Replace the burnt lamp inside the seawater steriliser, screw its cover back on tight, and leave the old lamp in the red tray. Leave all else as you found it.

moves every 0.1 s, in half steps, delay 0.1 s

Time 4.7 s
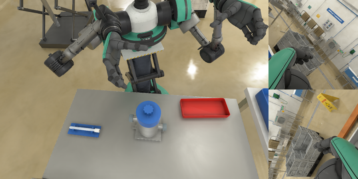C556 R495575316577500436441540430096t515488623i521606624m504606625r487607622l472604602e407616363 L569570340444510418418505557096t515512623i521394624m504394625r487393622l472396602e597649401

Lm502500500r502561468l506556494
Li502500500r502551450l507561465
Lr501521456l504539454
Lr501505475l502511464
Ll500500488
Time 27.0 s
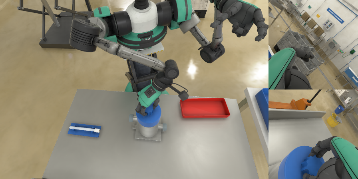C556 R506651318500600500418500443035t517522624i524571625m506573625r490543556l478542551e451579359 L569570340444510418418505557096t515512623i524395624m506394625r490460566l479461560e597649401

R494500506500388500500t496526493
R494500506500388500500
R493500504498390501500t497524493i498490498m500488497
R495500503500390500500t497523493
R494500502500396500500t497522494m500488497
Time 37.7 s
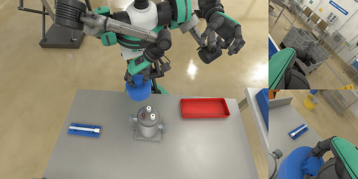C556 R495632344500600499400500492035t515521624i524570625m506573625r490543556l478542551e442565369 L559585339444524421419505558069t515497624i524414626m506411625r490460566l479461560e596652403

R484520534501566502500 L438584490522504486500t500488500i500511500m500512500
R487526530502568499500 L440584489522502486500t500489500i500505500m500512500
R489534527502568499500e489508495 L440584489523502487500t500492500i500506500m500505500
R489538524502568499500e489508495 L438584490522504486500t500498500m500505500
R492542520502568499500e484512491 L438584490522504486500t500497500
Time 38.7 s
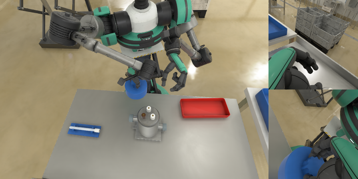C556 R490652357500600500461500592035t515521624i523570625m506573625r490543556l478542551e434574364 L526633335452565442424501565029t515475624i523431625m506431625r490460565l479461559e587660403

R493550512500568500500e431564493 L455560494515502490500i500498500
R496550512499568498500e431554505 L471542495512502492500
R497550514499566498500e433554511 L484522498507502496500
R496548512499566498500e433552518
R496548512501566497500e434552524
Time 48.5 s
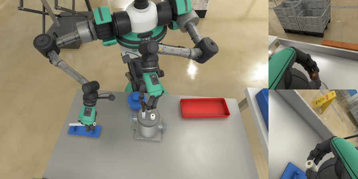C556 R433679315484599502484500401014t515533624i524562625m506563625r490543556l478542551e382615394 L501632317463590476446500584013t515466624i523440624m507437625r490457556l478458551e576627382

R560408503493508461500 L501384502t502473488m499515494e504378502
R573414505493510461500 L519408507502504496500t502472487i498512495m499516493e520396516
R577418507493510461500 L550448517506510491500e543432525
R578418506492508462500 L577494526509516484500e565478529
R578420506492508462500 L590534531509518482500e576512531
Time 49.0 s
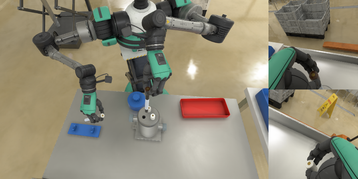C556 R451655316521598495477500403014t515533624i524562625m506563625r490543556l478542551e381614397 L508610319466592480450500587013t515466623i523440624m506437625r490457556l478458551e581600384

R579420507490510463500 L593558532511518481500
R578420506490510463500 L590564531510520479500t502471487i498513495m499517492
R577420507490510463500 L589562532510520479500
R578422509490510463500 L589562532509518477500
R578422509487508463500 L591562533507518478500t502472487
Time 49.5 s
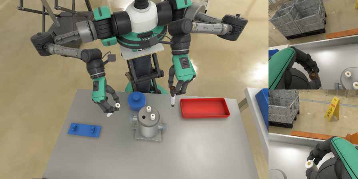C556 R474633317551584483468500405014t515533624i524562625m506563625r490543556l478542551e383610392 L533626329482598493467500594013t515466623i524440624m506437625r490457556l478458551e601607394

R579422507486508464500 L591562533507520478500e564522563
R577424507487510466500e526466463 L590562534507520478500e559526567
R574428506487510466500e531462463 L590562534504518478500e550528568
R562446507488508472500 L590562534503518476500
R544478505491504479500 L590562534503518476500
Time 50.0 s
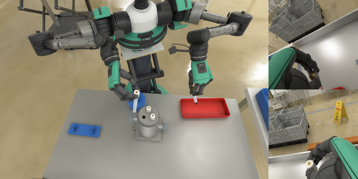C556 R497611318573559467459500409014t515533624i524562625m506563625r490543556l478542551e392600380 L561645339504600500486501599013t515466623i524440624m506437625r490457556l478458551e620616416

R524498503495502489500 L588562535504518478500
L584560533503518479500
R500500500499500498500 L573554531501516480500
L557542525500512486500t502473488
L536524515499508491500
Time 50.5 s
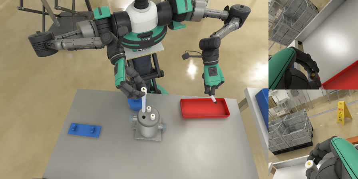C556 R500611318576555465458500409014t515533624i524562625m506563625r490543556l478542551e393600379 L581659347521598500500500600013t515466623i524440624m506437625r490457556l478458551e627619433

L516510506
hold
hold
hold
R496512498498500497500 L490522499501500487500
R491524494497500495500 L479548502501498476500
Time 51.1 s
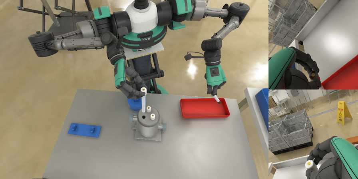C556 R500611318576555465458500409014t515533624i524562625m506563625r490543556l478542551e393600379 L584661348524597499503500600013t515466623i524440624m506437625r490457556l478458551e628619438

R489530491 L468572502498498465500e482528440
R493528493499500496500 L461584502498500458500e472536425
R496526498 L459590503499500455500
R498522501 L460590505499498455500
R501514502 L467584505499498462500
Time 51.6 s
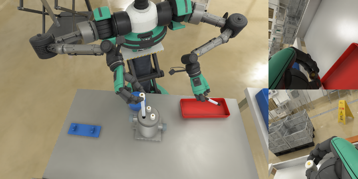C556 R498618317578551464458500409014t515533624i524562625m506563625r490543556l478542551e391604381 L577680349553585499502500600013t515466623i524440624m506437625r490457556l478458551e622628422

L476574504498500472500
L487566502499500484500e470530472
Rt502527489 L494562502500500493500e480522484
L497558499
R498500501 L498556501
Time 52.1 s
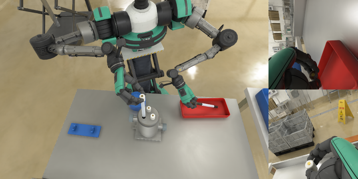C556 R499620317578551464458500409014t514533624i524562625m506563625r490543556l478542551e391605380 L573699350571571499501500600013t515466623i524440624m506437625r490457556l478458551e612639411

L500550500
L500544500
L500534500
L501526502t502478492i498511496m500512495
Lt501492498i499504499m500504499
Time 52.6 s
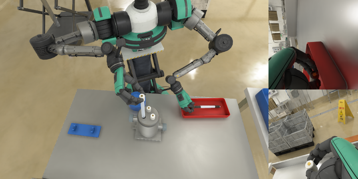C556 R498620317578551464458500409015t514533624i524562625m506563625r490543556l478542551e390605381 L572712350571570500501500600013t515466623i524439624m506437624r490457556l478458551e609644410

L500504500t500501500i500499500m500500501
Lm500498501
Lt500501499i500498500m500498500
Li500497500m500497500
Lt500506500i500492501m500494500r500501501l500501501
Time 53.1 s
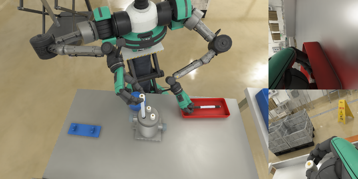C556 R498620317578551464458500409015t514533624i524562625m506563625r490543556l478542551e390605381 L572713350571571499501500600018t515470624i523438624m506435625r490457556l478458551e609645411

Lt500508501i501489501m500494501r500501502
Lt500507501i501488501m500497501r500502506l501502505
Lt500503500i501490500m500499500r500501504l501501504
Li501492501r500502507l501501506
Lr500501505
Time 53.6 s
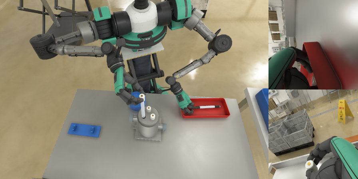C556 R498620317578551464458500409015t514533624i524562625m506563625r490543556l478542551e390605381 L572713350570571499501500600033t515477624i524428625m506430625r490459560l478460555e609645411

Ll500501504
Li501498500r500500502l500500502
Li501499500l500500501
hold
Lt500500501i501500501
R502502499t504527489
R501506497502500499500 Li500501501
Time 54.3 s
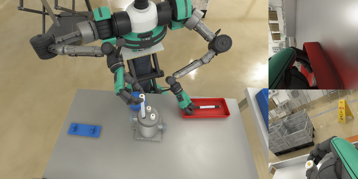C556 R498620317578551464458500409015t514533624i524562625m506563625r490543556l478542551e390605381 L572713350570571499501500600034t515477624i524426625m506430625r490460566l478461559e609645411

R501510497
R501510497503500501500 Li500501500
R502510499 Li501501500
R502510499 L501502502502500499500i501502500
R501512502
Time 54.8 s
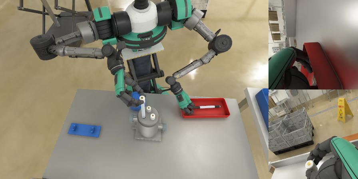C556 R498623316578552465458502409015t514533624i524562625m506562625r490543556l478542551e391605380 L572713350571571499501500600034t515477625i524426626m506430625r490460566l478461559e609645410

R501510502 Li501502499
R500506500
Li500502499
L501502502
Li500502500
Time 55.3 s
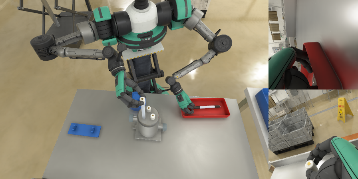C556 R499624316578552465458502409015t514533624i524562625m506562625r490543556l478542551e391606380 L572713350571571499501500600033t515477625i524428625m506430625r490460566l478461559e609645410

R500504500 L501498502
R500526500 L501476502
R501550502 L503452501e512474499
R501568502502500503500 L502430499498502501500e518466502
R500576500506500508500 L503420498497504502500e525462509
